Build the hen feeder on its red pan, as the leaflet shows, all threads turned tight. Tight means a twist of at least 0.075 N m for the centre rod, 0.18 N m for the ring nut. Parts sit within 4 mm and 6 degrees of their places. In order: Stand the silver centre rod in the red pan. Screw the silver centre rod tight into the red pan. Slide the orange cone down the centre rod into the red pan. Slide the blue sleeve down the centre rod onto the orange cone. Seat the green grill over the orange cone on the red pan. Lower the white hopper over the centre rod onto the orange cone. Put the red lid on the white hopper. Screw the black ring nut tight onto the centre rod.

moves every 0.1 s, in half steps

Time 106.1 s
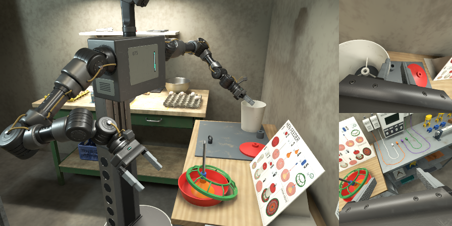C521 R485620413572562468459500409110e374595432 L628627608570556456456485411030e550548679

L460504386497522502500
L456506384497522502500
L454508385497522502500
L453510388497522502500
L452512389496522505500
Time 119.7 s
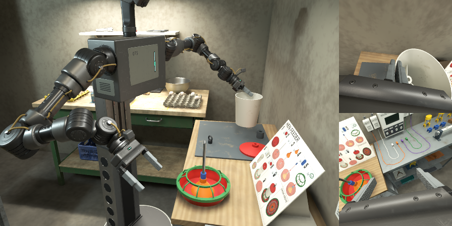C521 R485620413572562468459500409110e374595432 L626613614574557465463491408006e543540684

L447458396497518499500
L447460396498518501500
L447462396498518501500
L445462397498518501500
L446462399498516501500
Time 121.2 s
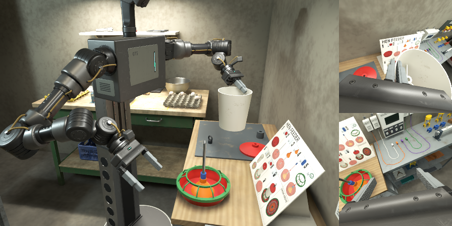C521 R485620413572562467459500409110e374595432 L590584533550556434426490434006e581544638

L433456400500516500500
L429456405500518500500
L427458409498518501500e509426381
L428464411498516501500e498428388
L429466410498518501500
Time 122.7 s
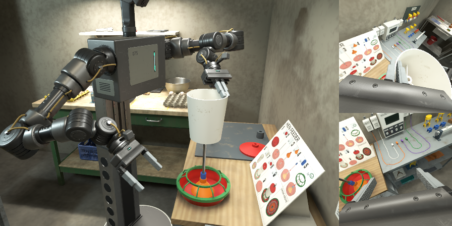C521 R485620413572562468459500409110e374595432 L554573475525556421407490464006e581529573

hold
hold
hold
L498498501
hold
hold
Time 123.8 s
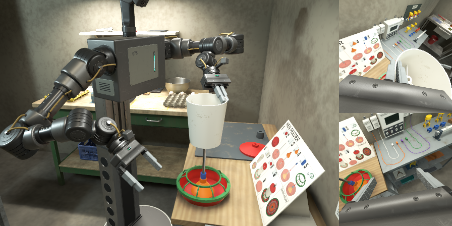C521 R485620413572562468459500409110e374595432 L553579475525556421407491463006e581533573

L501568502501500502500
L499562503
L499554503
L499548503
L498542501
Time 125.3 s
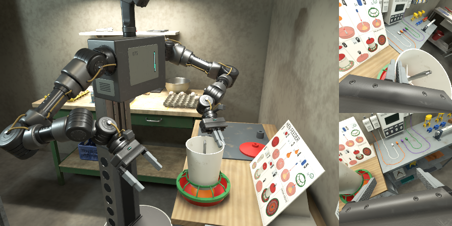C521 R485620413572562468459500409110e374595432 L553627475525557422408491463006e578576583

L498536501
L498526501
hold
L499504503
L501500502
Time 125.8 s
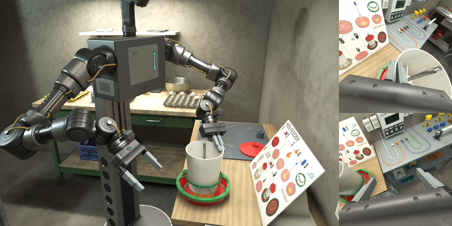C521 R485620413572562468459500409110e374595432 L553632476525557421407490463006e576579583

hold
hold
L500500500502500499522
hold
hold
hold
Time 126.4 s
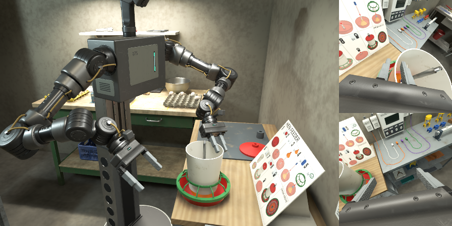C521 R485620413572562468459500409110e374595432 L553632475525557422407491463028e576579583

hold
hold
L498482504
L496452509
L505436527500498500503
L524446549499494498500
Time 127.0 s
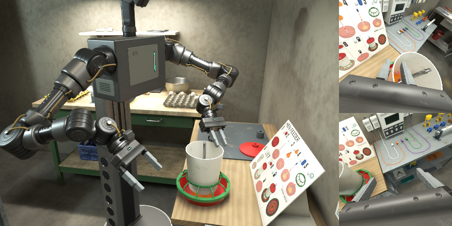C521 R485620413572562468459500409110e374595432 L553625478526557422408491463028e579575584

L542474571501490497507
L559508583502486499500
L568530590502484499504e507508597
L570540593501484497500e499514604
L567538592502484496504
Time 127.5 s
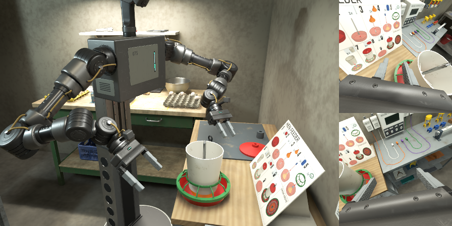C521 R485620413572562468459500409110e374595432 L567626499536557426412493452039e581574606

L566538591502484496500
L569536591501484497504
L570538593501484497500
L570538593502484496504
L569538591503484498500e482494570
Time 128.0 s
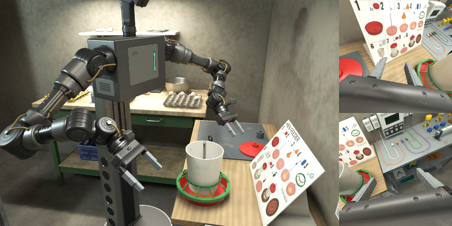C521 R485620413572562468459500409110e374595432 L584636522547557433420496440051e577577630

L568538590502482499504e483490563
L569536591501482497500
L567538592502484496505
L567538592503484498500
L568538594503484498504
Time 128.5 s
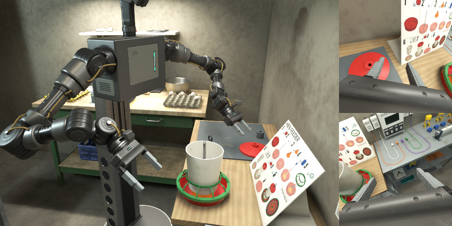C521 R485620413572562468459500409110e374595432 L601645546557558442429498429060e571574645

L569538591503484498500
L560542569502486499500
L548548531e501514487
L531544504502496499500
L516524495
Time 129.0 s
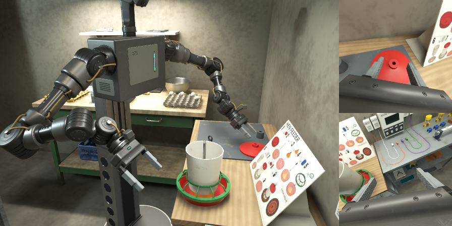C521 R485620413572562468459500409110e374595432 L615656560563558448436500423064e570576647

hold
hold
hold
hold
L510522489498500501500
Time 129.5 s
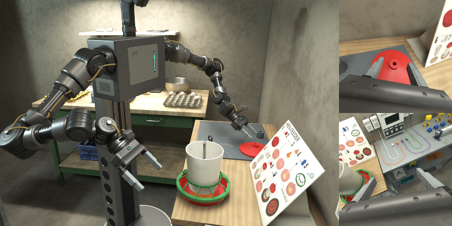C521 R485620413572562468459500409110e374595432 L615657560563558448436501423064e570576646

L518542479498500501490
L520552478
L518546484500500500491
L513530490
L507512496
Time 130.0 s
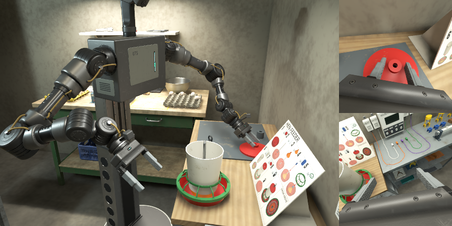C521 R485620413572562468459500409110e374595432 L620668555563558448436500423051e570584639

L502504499
hold
hold
L500500500500500500476
hold
hold
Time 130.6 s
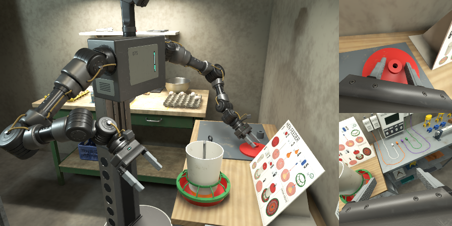C521 R485620413572562468459500409110e374595432 L620668555563558448436500423051e570584638

hold
hold
hold
L500494500
L500468500
L497438495
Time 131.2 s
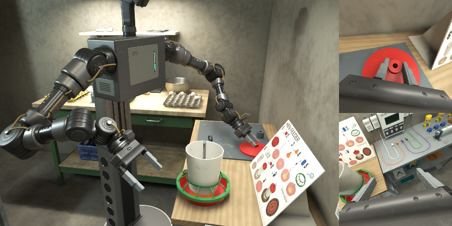C521 R485620413572562468459500409110e374595432 L620666555563558448436500423035e570583639

L481418481500504500500
L462416465500508500500
L447416448500512500500e515462505
L440422438500516500500e517466494
L438424435500516500500
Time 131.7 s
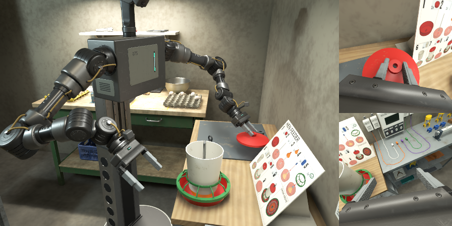C521 R485620413572562468459500409110e374595432 L610645546559558443431500428035e573573642

L436426436500516500500
L434426435500516500500
L434428435498516501500
L432430432500518500500
L431434430500518500500e526470444
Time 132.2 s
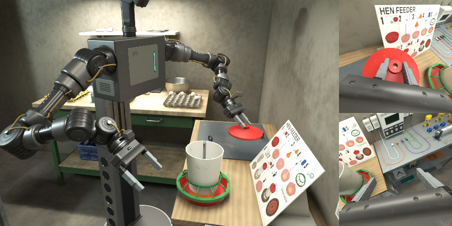C521 R485620413572562468459500409110e374595432 L594627529550558436421500439035e578567636

L429440429500516500500
L428444430500516500500
L425448429500518500500
L424450427501518502500
L423454426501518502500e518452390
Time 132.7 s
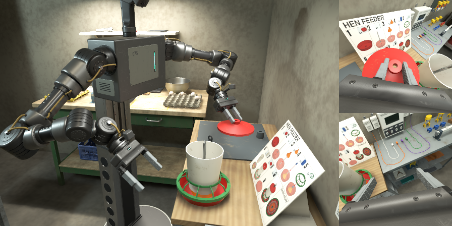C521 R485620413572562468459500409110e374595432 L575613510540558429413500451035e584559616

L421456422500518500500e514448383
L421464422500520500500e500454387
L418470422500520500500e493460387
L419478423500520500500
L416488423500520500500
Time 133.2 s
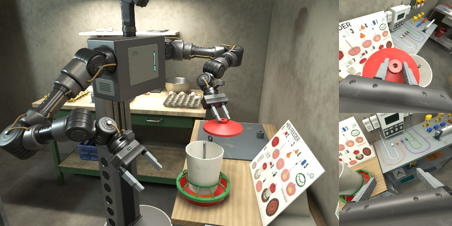C521 R485620413572562468459500409110e374595432 L555604490527558423406500467035e585549587

L416496423500518500500
L418502422500518500500
L427504432500518500500e472512428
L444504448498514501500e478508450
L468502471498508501500e485506472
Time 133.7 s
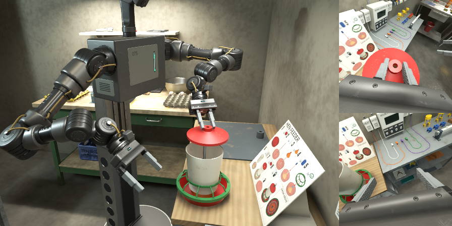C521 R485620413572562468459500409110e374595432 L536604472515558420402500481035e578550566

hold
hold
hold
hold
hold
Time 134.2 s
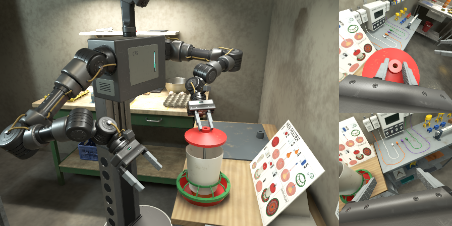C521 R485620413572562468459500409110e374595432 L535605471514558420402500483035e578551565

L498522501
L498542501
L499550503
L501542502
L501536502
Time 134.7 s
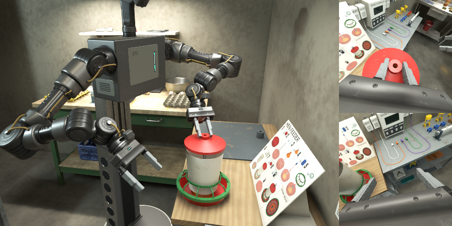C521 R485620413572562468459500409110e374595432 L535613471514558420402500483035e577560567

L500532500
L498528501
L498526501
L501518502
hold
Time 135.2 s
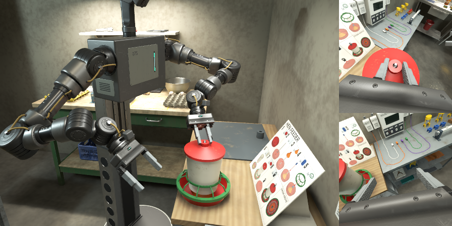C521 R485620413572562468459500409110e374595432 L535620471514558420402500483035e576566569

hold
hold
hold
L499500498501500502521
hold
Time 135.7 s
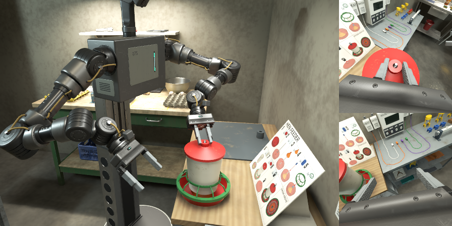C521 R485620413572562468459500409110e374595432 L535620471514558420402500482039e577566569

L500500500500500500500
hold
hold
L498500501
L497492514
L493476538
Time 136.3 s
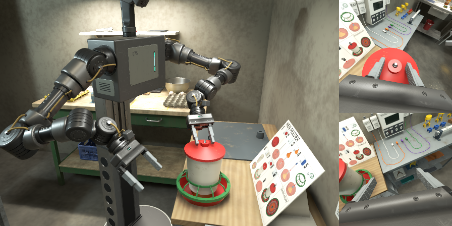C521 R485620413572562468459500409110e374595432 L535620471514558420402500482056e577566569

L494464563501494506500e518464522
L497466582503484517500e521448518
L506484588505470530500e514440508
L515510585509454544500e505442490
L523530578511442555500e497446480
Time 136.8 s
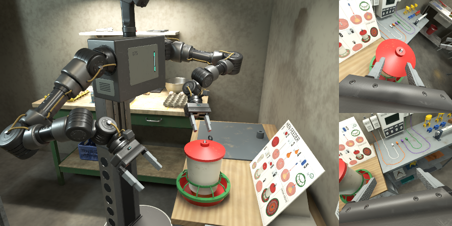C521 R485620413572562468459500409110e374595432 L535615491517563424408482464056e580555573

L526536576508434559500e497444476
L527538577508430559500e496446479
L529540584508424559500e496454482
L531544591508414561500e498464489
L532544596506408562500e504470507
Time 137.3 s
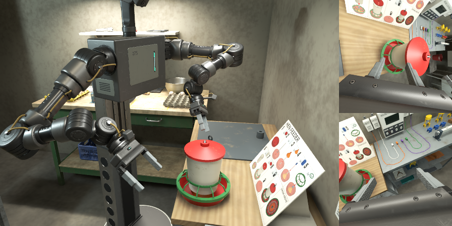C521 R485620413572562468459500409110e374595432 L541625511523577441466450421056e580545570

L533548602506400562500e509482522
L533548602507396560500e514492538
L531548603504392556500e516502552
L531546606504390552500e518506567
L529544607505388549500e521506579
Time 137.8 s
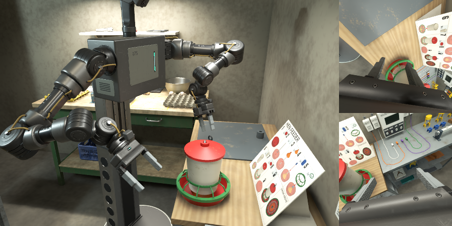C521 R485620413572562468459500409110e375596432 L548636537523591465565459436056e584543582

L526542606504388545500e516506587
L526544606505386542500e513516600
Re498496497 L524542603507384538500e507530613
L526542602510384534500
L526542602512384530497
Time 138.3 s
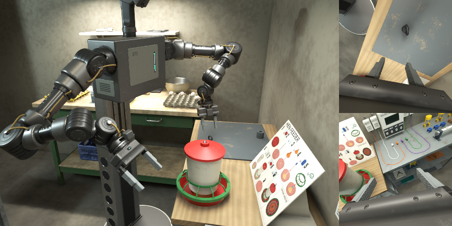C521 R485620413572562468459500409110e374595432 L555647563512599488597491524056e587548608

L523548601512386528500e484534607
L520548584513402520500e484536592
L511554552507440512500e485538552
L506552520503474505500
L502532503
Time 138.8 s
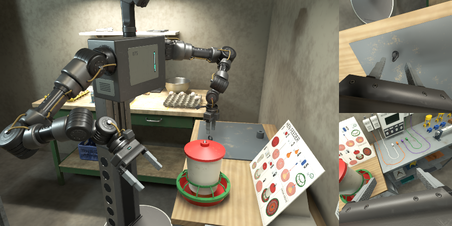C521 R485620413572562468459500409110e374595432 L558660581500600500559500581053e583557626

hold
L499500498
hold
L498502501
L500522500
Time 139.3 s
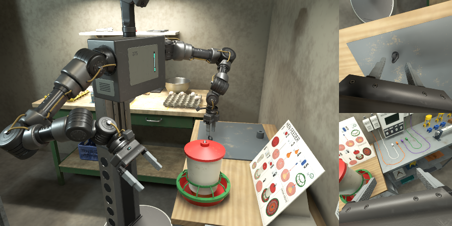C521 R485620413572562468459500409110e374595432 L558662581500600500559500581053e583558626

L499552498499502498495
L500568500
L500568500500500500492
L502548499
L500524500
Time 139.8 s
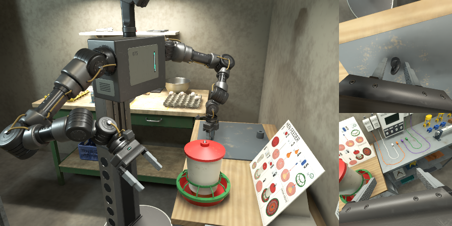C521 R485620413572562468459500409110e374595432 L558676581500600500559500580045e581568624

L500508500
hold
hold
L500498500500500500472
hold
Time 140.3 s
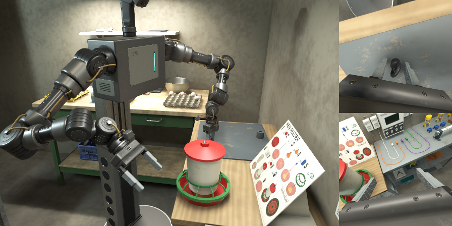C521 R485620413572562468459500409110e374595432 L558677580500600500560500580044e581569624

hold
hold
hold
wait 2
L500478500e505482497
L499446498e509462499
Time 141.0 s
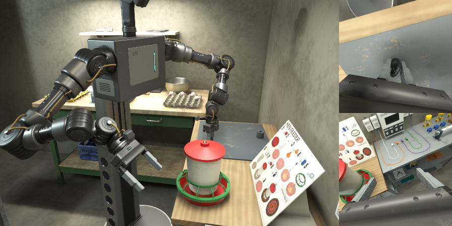C521 R485620413572562468459500409110e374595432 L558676581500600500559500580025e581567624

L494424475500504500500e515452479
L486422447502508499500
L481430420502512499500
L478438405500514500500
L477442399500516500500
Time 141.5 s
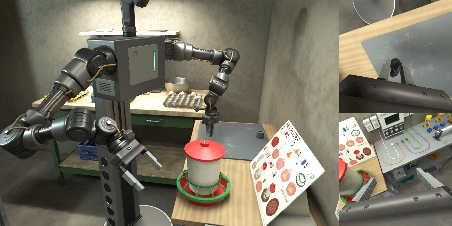C521 R485620413572562468459500409110e374595432 L555657566501600500565500576025e585557609

L476444402500516500500e500462387
L476442402500516500500e495452386
L476442402500516500500
L475444400501516502500
L475444400501514502500
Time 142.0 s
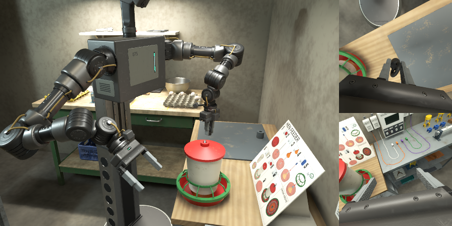C521 R485620413572562468459500409110e374595431 L550643541500600500575500566025e584546582

L476444402500514500500
L476444404500514500500
L476444402498516501500e465452421
L475444400498516501500
L476442402499516498500
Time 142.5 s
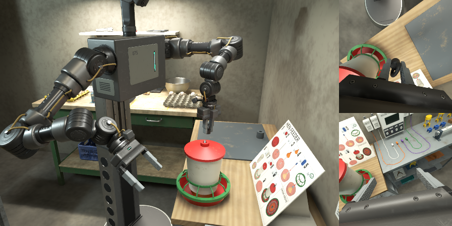C521 R485620413572562468459500409110e374595433 L544628515500600500583500555025e576535560

L475444403499514498500e446454425
L475442400500514500500e437436426
L476444402500516500500e436444431
L477454399500516500500e432460432
L475470395498516501500
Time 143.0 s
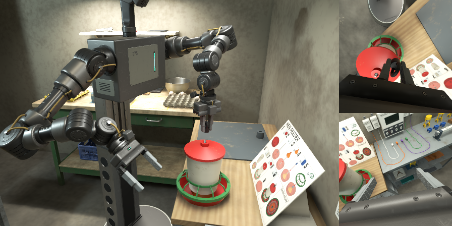C521 R485620413572562468459500409110e374595432 L538615490500600501590500543025e560523542

L477490403498514501500
L482504419499512498500
L489510448499508498500
L496504479
hold
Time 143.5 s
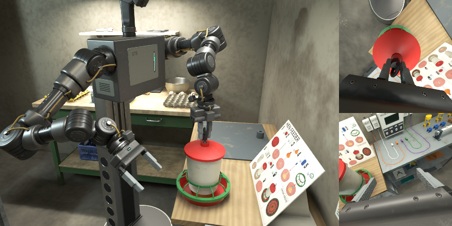C521 R485620413572562468459500409110e374595432 L534614472500600500594500535025e547524529

L502500503
hold
L500502500
L503506501
L504510502498500501500
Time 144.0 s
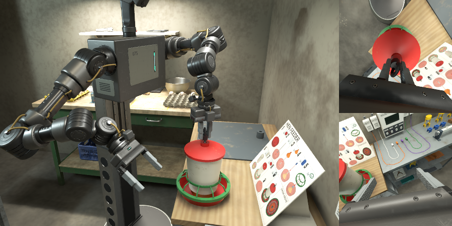C521 R485620413572562468459500409110e374595432 L534615473500600500594500535025e547524529

L505510504
L502508503
L501508502
L500508500500514500500
L500506500500558500500
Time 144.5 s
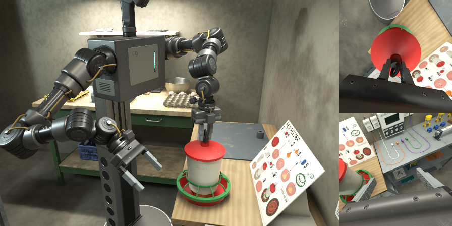C521 R485620413572562468459500409110e374595432 L535617473500600499595500533025e548526530

L500506500499600498500e486472497
L500506500499620498500
L500506500500624500500
L500506500500624500500e491488496
L500506500500624500500e499502498
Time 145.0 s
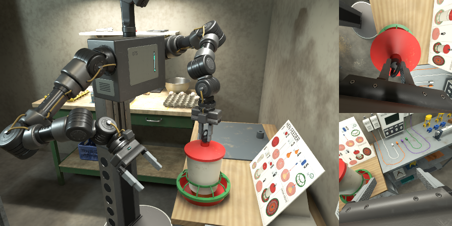C521 R485620413572562468459500409110e374595432 L535617473500600499580500440025e545519529

L502506499500626500500e502508499
L502506499500626500500e499506498
L500506500500624500500e499504498
L500506500499626498500e499504498
L499506498498624501500e499504498
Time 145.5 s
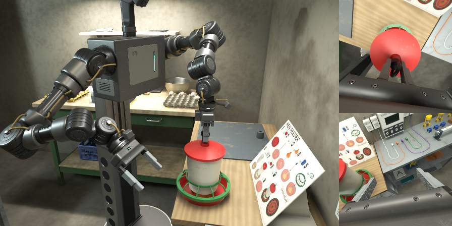C521 R485620413572562468459500409110e374595432 L535617473499600500485500401025e545520529

L500506500498626501500e498504497
L500506500500626500500e499504498
L499506498499624498500e498504497
L499506498500624500500e499504498
L500506500498624501500e503504501
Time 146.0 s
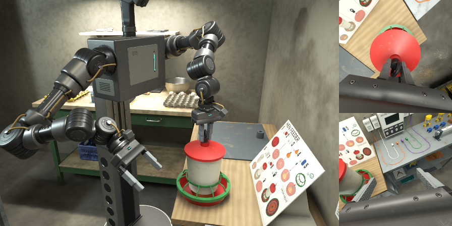C521 R485620413572562468459500409110e374595432 L535617473500600501405500468025e544520528

L500506500498626501500e499502498
L498506501500626500500e499504498
L498506501500626500500e499504498
L498506501500624500500e499502498
L500506500500624500500e502506499
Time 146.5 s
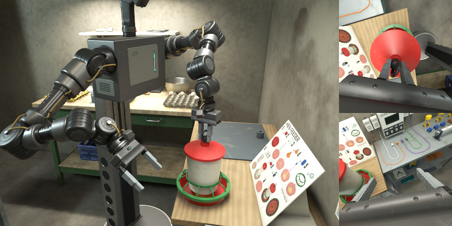C521 R485620413572562468459500409110e374595432 L535617473500600500428500569025e544520528

L498506501500624500500e502506499
L498506501500624500500e501500502
L500506500500610500500
L500506500500568500500
L498506501500526500500
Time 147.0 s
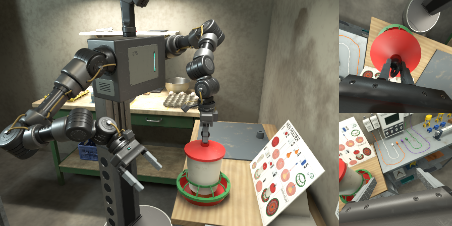C521 R485620413572562468459500409110e374595432 L535617473501600500511500599025e543518528

hold
hold
L500506500500500500523
hold
hold
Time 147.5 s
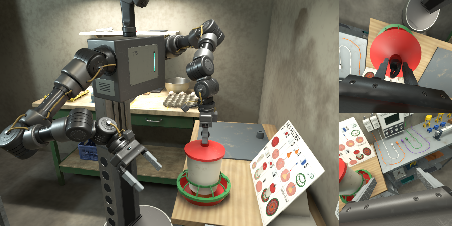C521 R485620413572562468459500409110e374595432 L535618473501600500514500599044e543518528

hold
L498498501500486500500
L498498501498444501500
L500498500498404501500
L503500501500384500500
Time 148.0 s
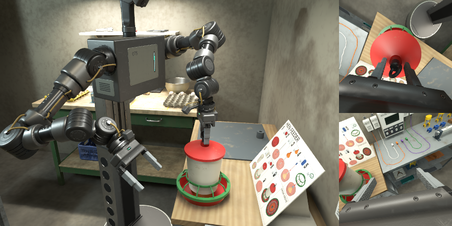C521 R485620413572562468459500409110e374595432 L534618473501600499479501598048e545521529

L503500501501382502500
L500500500500380500500
L500500500500380500500
L498500501500380500500e504518500
L501500502500382500500
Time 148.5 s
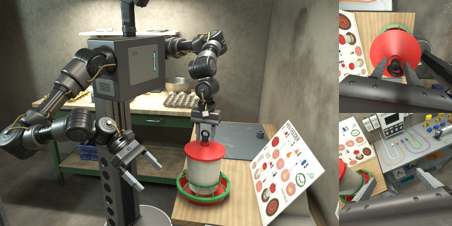C521 R485620413572562468459500409110e374595432 L535618473500600500404500530048e548528529

L501498502500382500500e504502502
L501500502500380500500e500498500
L500498500500380500500e496496498
L498500501500380500500e496496498
L500498500500382500500e500500500
